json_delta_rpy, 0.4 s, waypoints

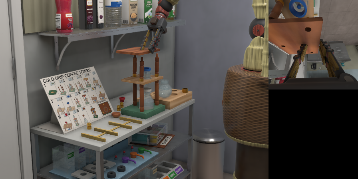R 597 88 375, 9 64 -77, -99 14 0, 42. Base. Camera -282 1963 657, 44 -87 -24, -89 -45 0

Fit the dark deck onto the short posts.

{"arm": {"position": {"x": 2.5, "y": -63.9, "z": -9.6}, "rotation": {"roll": 0.0, "pitch": 0.1, "yaw": -0.5}, "grip": 0.26}, "base": {"forward": -0.2, "left": -0.1, "turn_left": 0.0}}
